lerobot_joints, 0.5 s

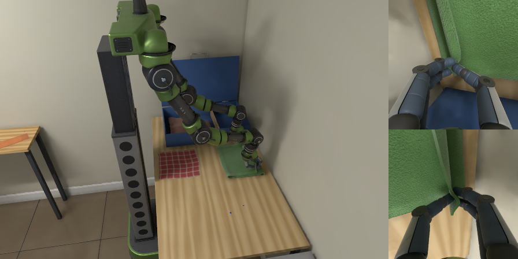R joints -11 21 55 3 -90 11, 604 -127 828, 44 0 -90, 90 0 44, 0, tips 0 -5 142, 12 6 145, -12 7 144. L joints -12 21 56 -2 -89 -8, 602 105 828, 43 -16 -89, -83 31 -46, 0, tips 0 6 142, 12 -5 144, -12 -9 145. Torso joints 772. Base. Camera 64 -1236 1963, 12 80 -59, 99 -16 -1
{"right_j1.pos": -10.9, "right_j2.pos": 21.4, "right_j3.pos": 54.9, "right_j4.pos": 2.6, "right_j5.pos": -89.7, "right_j6.pos": 10.6, "right_grip.pos": 0, "right_thumb_x.pos": 0.0, "right_thumb_y.pos": -5.3, "right_thumb_z.pos": 142.3, "right_index_x.pos": 11.5, "right_index_y.pos": 6.5, "right_index_z.pos": 144.7, "right_middle_x.pos": -11.5, "right_middle_y.pos": 7.0, "right_middle_z.pos": 144.4, "left_j1.pos": -12.0, "left_j2.pos": 20.8, "left_j3.pos": 55.6, "left_j4.pos": -1.9, "left_j5.pos": -89.0, "left_j6.pos": -8.1, "left_grip.pos": 0, "left_thumb_x.pos": 0.0, "left_thumb_y.pos": 5.7, "left_thumb_z.pos": 142.3, "left_index_x.pos": 11.5, "left_index_y.pos": -5.1, "left_index_z.pos": 144.1, "left_middle_x.pos": -11.5, "left_middle_y.pos": -8.9, "left_middle_z.pos": 145.2, "t1.pos": 772.3, "forward.pos": 0.0, "left.pos": 0.0, "turn_left.pos": 0.0}

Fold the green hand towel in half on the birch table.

{"right_j1.pos": -10.6, "right_j2.pos": 24.3, "right_j3.pos": 48.8, "right_j4.pos": 2.5, "right_j5.pos": -86.8, "right_j6.pos": 10.2, "right_grip.pos": 0, "right_thumb_x.pos": 0.0, "right_thumb_y.pos": 12.5, "right_thumb_z.pos": 132.2, "right_index_x.pos": 11.5, "right_index_y.pos": -8.6, "right_index_z.pos": 136.7, "right_middle_x.pos": -11.5, "right_middle_y.pos": -7.5, "right_middle_z.pos": 137.3, "left_j1.pos": -11.8, "left_j2.pos": 24.1, "left_j3.pos": 48.9, "left_j4.pos": -2.0, "left_j5.pos": -85.7, "left_j6.pos": -7.9, "left_grip.pos": 0, "left_thumb_x.pos": 0.0, "left_thumb_y.pos": -12.5, "left_thumb_z.pos": 131.9, "left_index_x.pos": 11.5, "left_index_y.pos": 8.9, "left_index_z.pos": 137.2, "left_middle_x.pos": -11.5, "left_middle_y.pos": 7.8, "left_middle_z.pos": 136.8, "t1.pos": 772.3, "forward.pos": 0.1, "left.pos": -0.2, "turn_left.pos": 0.0}
